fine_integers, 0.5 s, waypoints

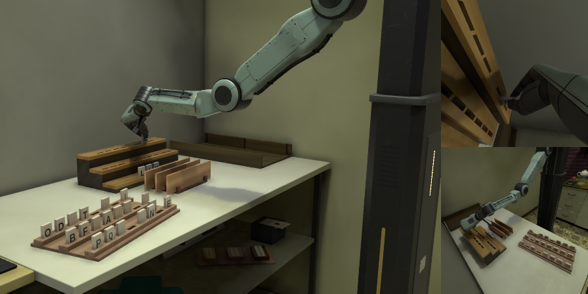R 889 -96 144, 17 -70 -69, 99 9 14, 0, tips 19 45 149, 22 68 151, 8 54 78, -14 51 69. Base. Camera -455 1198 477, 59 -78 -20, -80 -60 1
88942,-9616,14400,16697,17309,-5567,0,1928,4550,14859,2159,6787,15070,823,5385,7811,-1363,5112,6895,0,0,0

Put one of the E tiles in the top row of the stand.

88958,-9616,13894,16702,17307,-5570,10,1934,4430,14870,2161,6879,15065,823,5384,7797,-1361,5115,6886,0,0,0
